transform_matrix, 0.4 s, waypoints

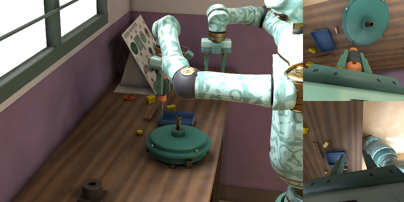R 381 -310 191, 0 0 -100, -99 -17 0, 52. L 529 -26 201, 2 1 -100, 42 91 2, 32. Base. Camera 243 1558 801, 19 -91 -37, -98 -21 1
right matrix: 0.168 -0.986 0.001 0.381 -0.986 -0.168 0.001 -0.310 -0.001 -0.001 -1.000 0.191; gripper: 0.052
left matrix: -0.909 0.416 0.023 0.529 0.416 0.909 0.013 -0.026 -0.015 0.021 -1.000 0.201; gripper: 0.032
base: 0.000 0.000 0.000

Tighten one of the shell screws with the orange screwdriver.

right matrix: 0.168 -0.986 -0.002 0.381 -0.986 -0.168 0.006 -0.310 -0.006 0.001 -1.000 0.192
left matrix: -0.551 0.834 0.019 0.530 0.835 0.551 0.014 -0.027 0.001 0.024 -1.000 0.198; gripper: 0.023
base: 0.000 0.000 0.001
